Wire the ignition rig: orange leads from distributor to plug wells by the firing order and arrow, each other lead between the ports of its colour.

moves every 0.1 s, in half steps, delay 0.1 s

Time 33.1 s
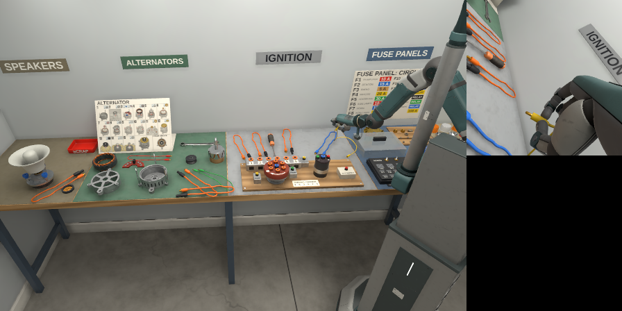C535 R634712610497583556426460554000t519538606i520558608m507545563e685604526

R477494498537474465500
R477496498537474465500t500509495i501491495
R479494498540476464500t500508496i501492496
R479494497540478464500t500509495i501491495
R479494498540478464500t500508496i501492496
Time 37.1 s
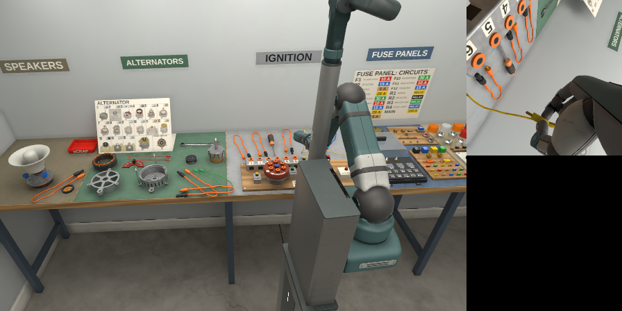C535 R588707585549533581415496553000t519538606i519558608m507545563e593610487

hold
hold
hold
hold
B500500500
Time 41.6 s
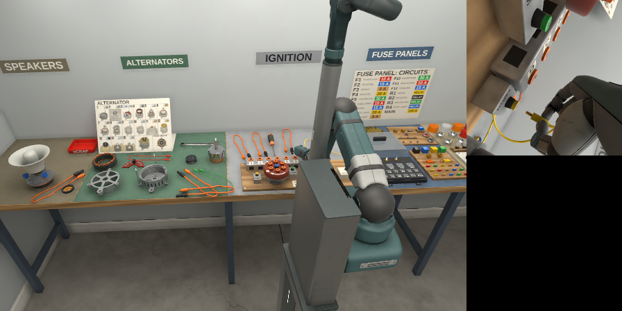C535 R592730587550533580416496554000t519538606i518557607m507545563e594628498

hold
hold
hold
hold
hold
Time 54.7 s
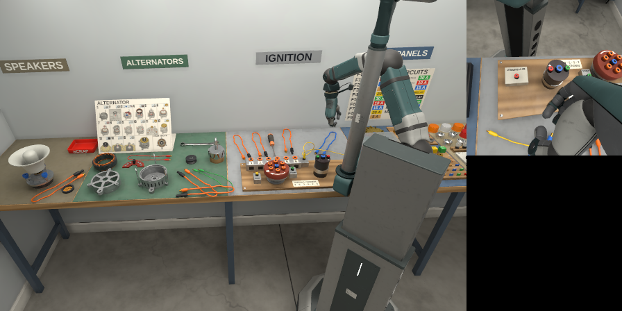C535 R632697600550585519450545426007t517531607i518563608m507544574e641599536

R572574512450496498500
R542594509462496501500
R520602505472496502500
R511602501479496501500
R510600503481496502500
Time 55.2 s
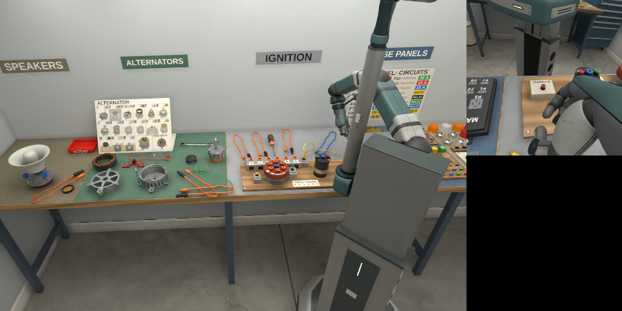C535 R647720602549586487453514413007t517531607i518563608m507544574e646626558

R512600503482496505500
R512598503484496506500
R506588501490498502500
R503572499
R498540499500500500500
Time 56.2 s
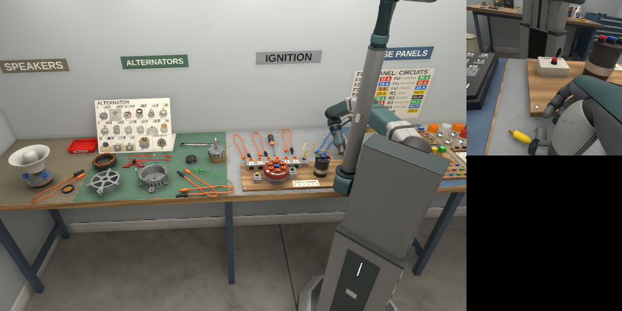C535 R650749602548585476455500411007t517531607i518563608m507544574e647660566

R539524501501508503500
R524524501502506501500
R509524500
R502520501
R500512500
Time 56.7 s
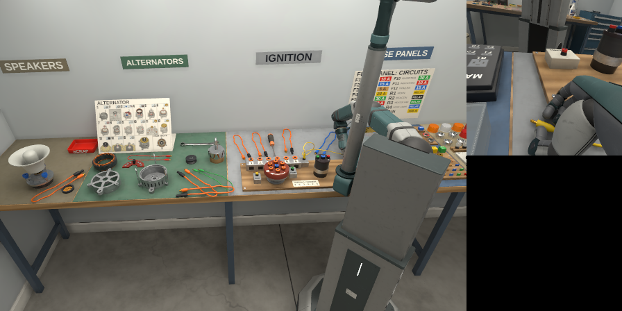C535 R658755603546585474451500413007t517531607i518562608m507544574e652666567

hold
hold
R499506497t500504500i500495500
R498508499
hold
Rt500503500i501496500
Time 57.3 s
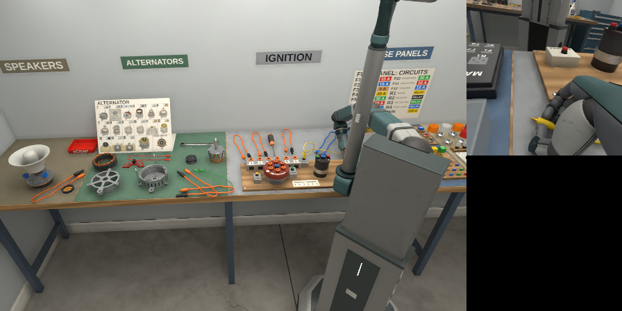C535 R658756603546585474450500413002t518534606i518558607m507544574e652667567

Ri500496501
Rt499498500i500500501
Rt500504497i501495497m500500499
Rt501511494i502490494m500500497
Rt501516491i503486491
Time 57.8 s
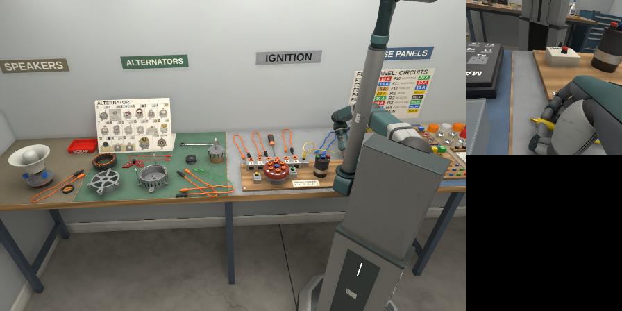C535 R658756603546585474451500413000t519535605i519555606m507544573e652668567

Rm500500497
R498504499t501517491i503485491m500500497
R498496499m500500497
R497482501503500499500m500500497
R487454505513502495500t501515491i503485491m500500497
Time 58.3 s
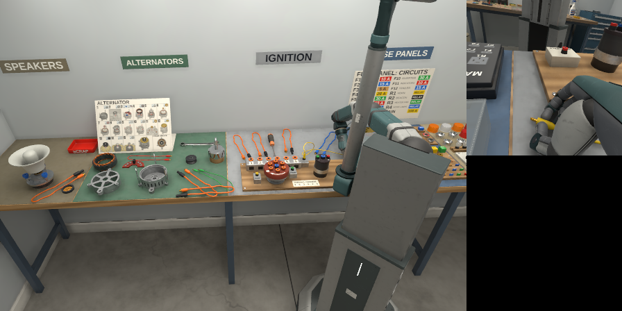C535 R658755603546585474451500413000t518536606i519556607m507544568e652667567

R473430509526504492500t501510494i502489493m500500497
R463422511539508492500t500507496i501492495m500500497
R460426509548510492500m500500497
R459438507552514494500t501509495i502490494
R458450504555518497500t501511494i503489493m500501498
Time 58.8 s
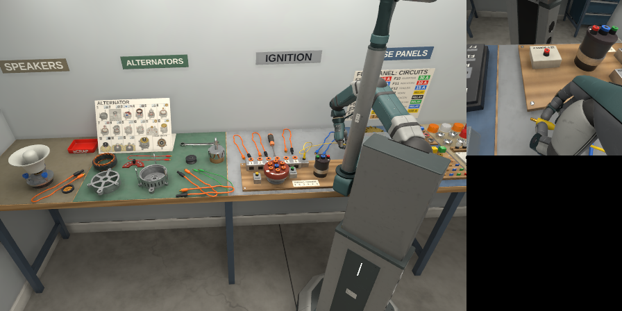C535 R649737606551586500446532422000t518536606i519555608m507544564e648636562

R461458503557520501500t501513492i503487491
R461460503557520505500t501515491i503486490
R460462505556520509500t502516490i504484489
R458462504554520513500
R454464504554520517500t502517490i504483489
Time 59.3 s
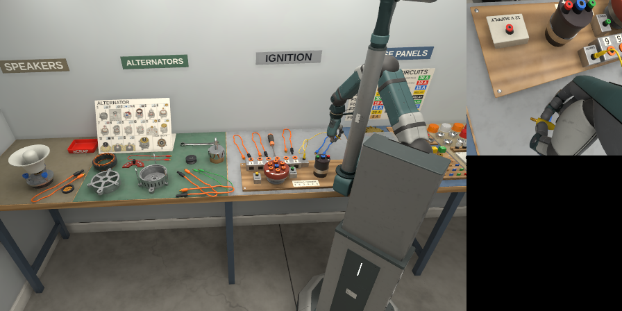C535 R637726609550579535432561460000t519536606i519555608m507545563e644607545

R450464502554520522500
R441468498551518527500
R431472496551514532500
R417478489550510535500
R406482483546504538500
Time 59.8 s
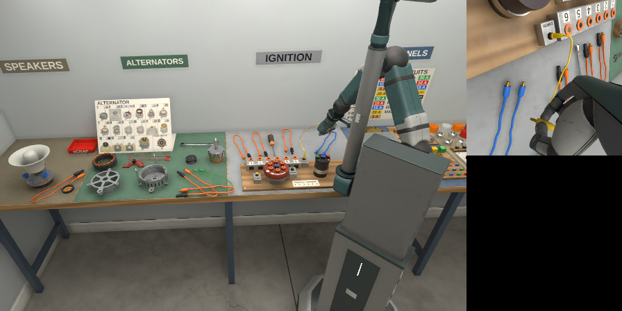C535 R621716609540566563414551502000t519536606i519555608m507545563e643595530

R399486480544502541500
R397490479541498544500
R395494474533494542500
R396496467525488536500
R397498459518484527500
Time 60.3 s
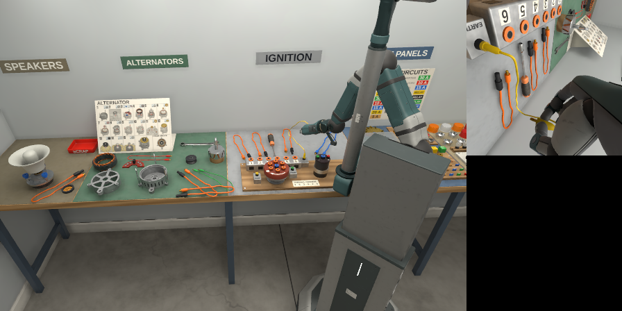C535 R594712604517551584401510513000t519536606i519555608m507545563e633597529

R399502456512482517500
R401504452505480507500
R401504448501478503500
R403504444500478500500
R404504447500478500500
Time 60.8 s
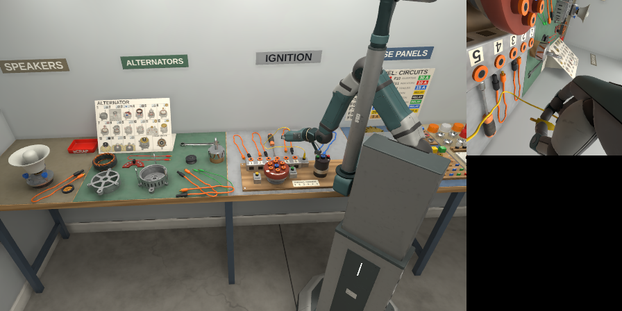C535 R566713592496546588400499495000t519536606i519555608m507545563e620602526

R405506448500480500500
R404506445500480500500
R404504445500480500500
R412502448500482500500
R445500467
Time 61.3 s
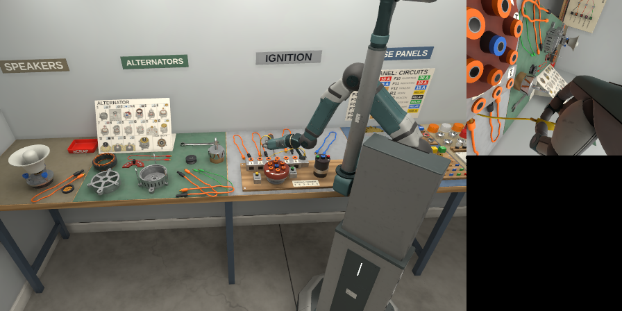C535 R541714578479546586403500477000t519536606i519555608m507545563e610606520

R480500486499496502500t501516491
Rt501514492i503486490
Rt500510495i502489493m500501499
Rt500508496i502491494
hold
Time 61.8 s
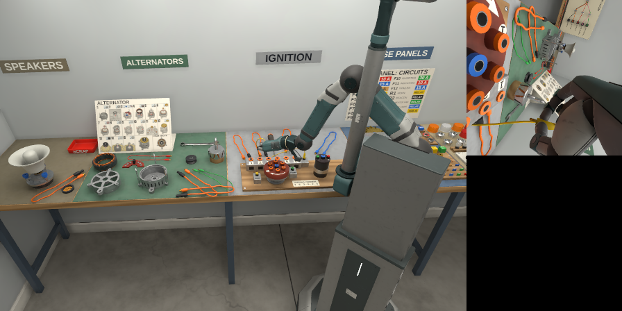C535 R536714575476546585403499474000t519536607i521555608m507545562e607607518

hold
hold
hold
hold
hold
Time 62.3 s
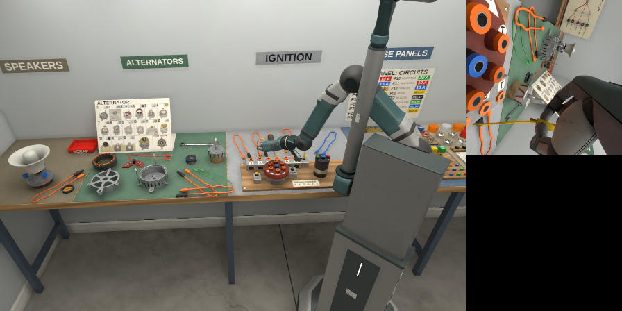C535 R536714575476546585403499474000t518536606i519555608m507546562e607607518

Rm500499501 B499500499
B496500497
B491500492
B484500486
B477500480
B471501474
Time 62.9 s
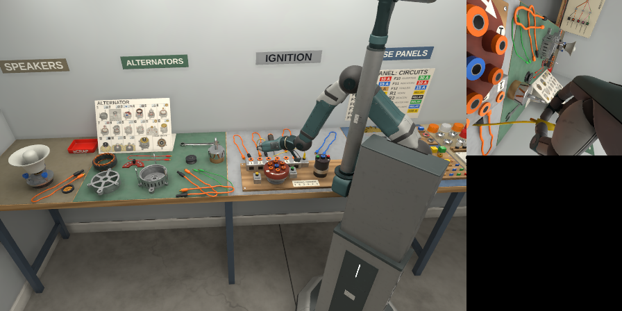C535 R535714575478546586403499476000t518536606i519555608m507545562e605607516

R500500500 B466501469
B461501466
B455502463
B450502458
B445502455
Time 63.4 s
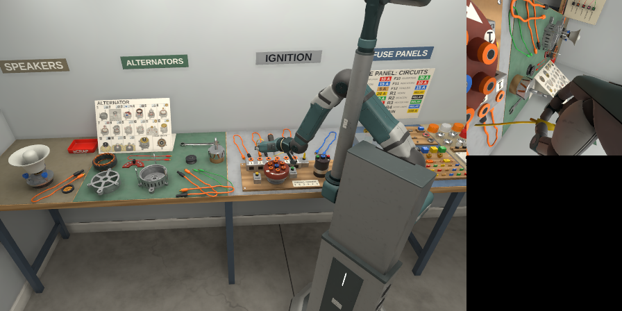C535 R534714574488546588401499487000t518536606i519555608m507545563e597607507

B441503452
R502500501 B438503448
B435504447
B433504445
B431504444
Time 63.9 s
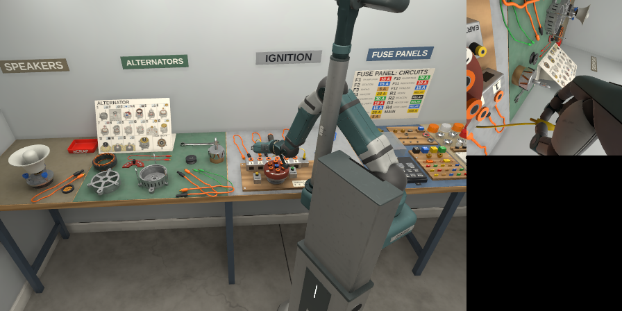C535 R531714572505546589400499507000t518536606i519555608m507545563e580607495

B429504444
B428504442
B428504442
R500500500500500500500 B429504442
B429504442
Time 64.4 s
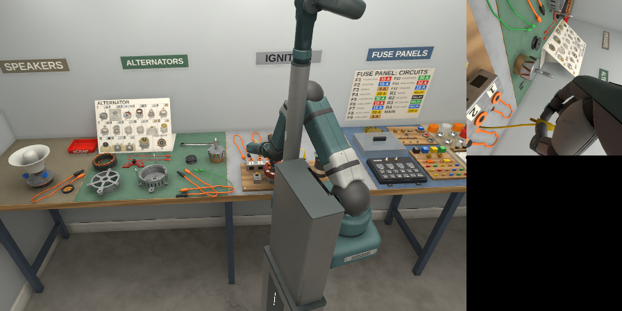C535 R527714571525546585404499529000t518536606i519555608m507545563e557607485

B430504443
B432504446
B435504448
B439504451
B442503454
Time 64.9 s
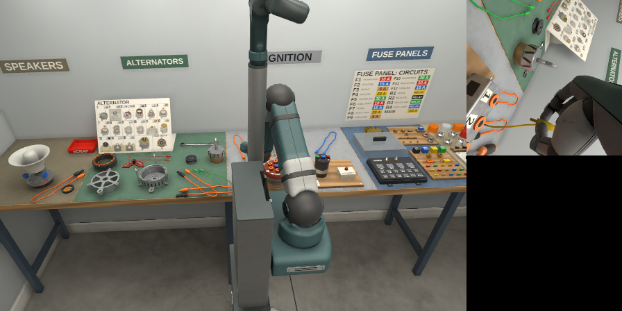C535 R522714570543546578413499549000t518536606i519555608m507545563e533607480

B445503458
B450503460
B455502464
B460502469
R500500500 B466502473
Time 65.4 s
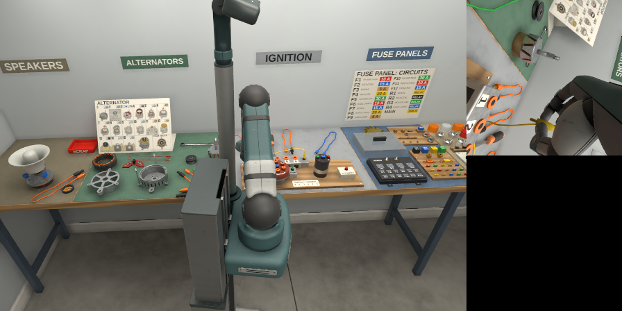C535 R519714571555546569422499563000t518536606i519555608m507545563e515607480

B472502478
B478501485
R500500500 B484501490
B490501494
hold
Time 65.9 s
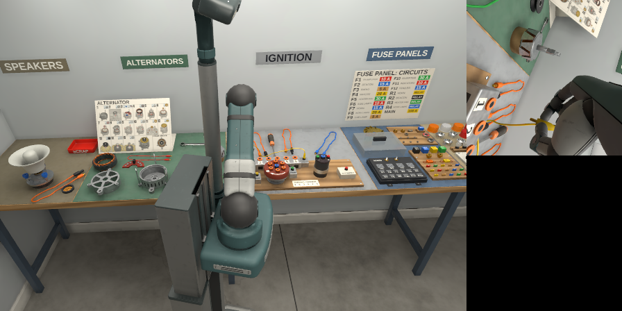C535 R517714572561546565428499569000t518536606i519555608m507545563e505607481

hold
hold
hold
Rt502508496
R498500499
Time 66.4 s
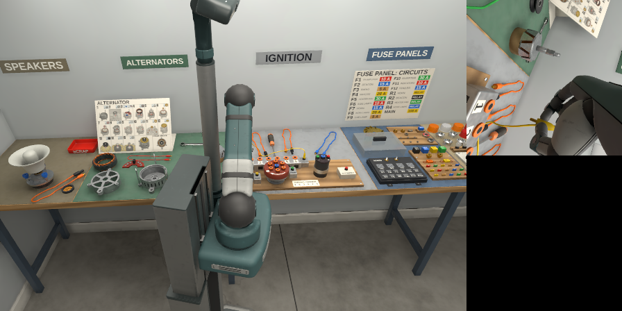C535 R516714572561546565428499569000t518536606i519555608m507545563e505607481

hold
hold
B500500500
B500500502
B500500511
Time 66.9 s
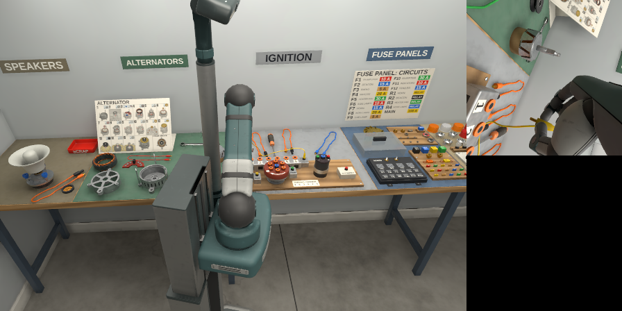C535 R517714572561546564428499569000t519536606i519555608m507545563e505607481

B500500529
R497500501500500500500 B500500546
B500500554
R498500499 B500500552
B500500541
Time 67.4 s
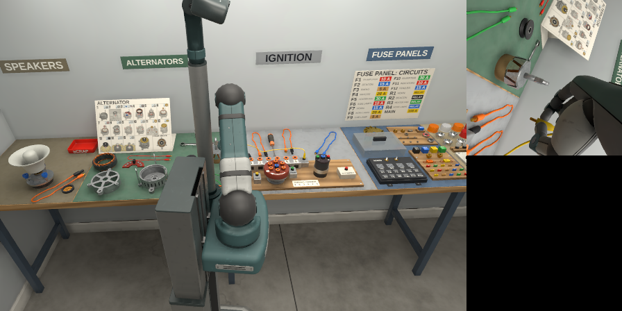C535 R495714575551546572419499558000t519536606i519555608m507545563e497607483

R501498498 B500500524
hold
R503500499
hold
R500500500
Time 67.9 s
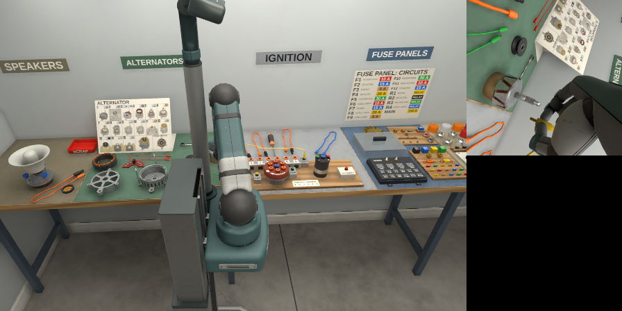C535 R486714575547546575415499553000t519536606i519555608m507545563e492607484

hold
hold
hold
R506520456
R514540416
R536542411500504500500t501510495i502490493
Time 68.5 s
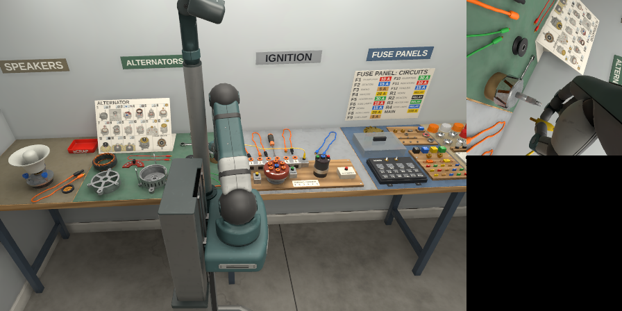C535 R486716571547546575415499553000t519536606i519555608m507545563e492607484

R563536426498510499500t501512494i502489492
R587524453498516499500t502514493i503487491
R602512478500522500500t501513493
R602508496500522500500t501511495i501489493
R598506505500520500500t502512494i503489492
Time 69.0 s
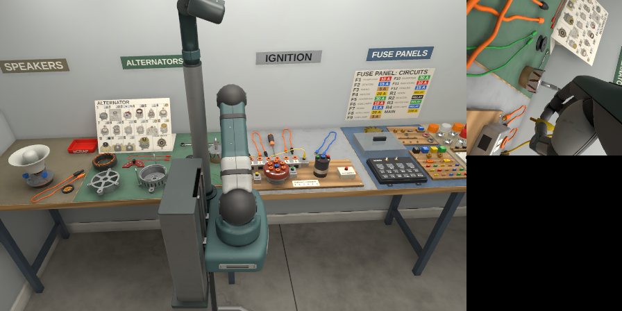C535 R504724554555547569422499563000t519536606i519555608m507545563e500609486

R592506511500520500500t502514493i503487491
R582510511500516500500t502512493i501488491
R555526506500512500500t501511494i502489493
R528540502t501509495i502491494
R511530501t501508496
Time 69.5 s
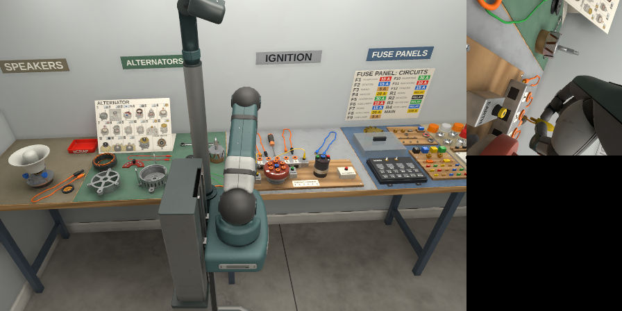C535 R526728556565547559433499574000t519536607i519555608m507545563e510613489

hold
hold
R500500500i502492495
hold
hold
